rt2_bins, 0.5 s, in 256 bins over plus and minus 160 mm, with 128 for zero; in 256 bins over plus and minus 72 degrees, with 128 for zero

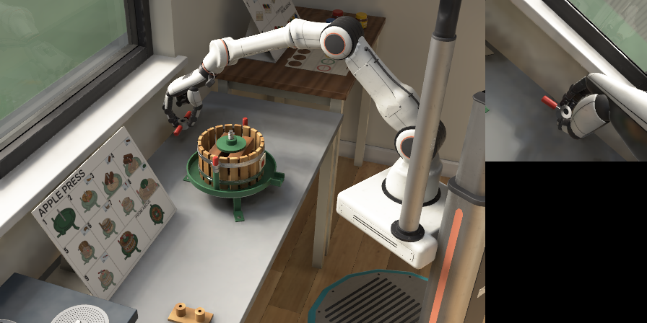R 754 352 105, 1 2 -100, 75 66 2, 27, tips 22 45 175, 33 93 178, 8 93 177, -15 61 79, -31 60 72. Base. Camera -811 1271 1148, 67 -50 -56, -60 -80 0

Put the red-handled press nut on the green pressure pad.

0 45 135 190 129 127 136 232 128 128 128 128 128 128 128 128 128 128 128 128 128 128 128 128 128 128
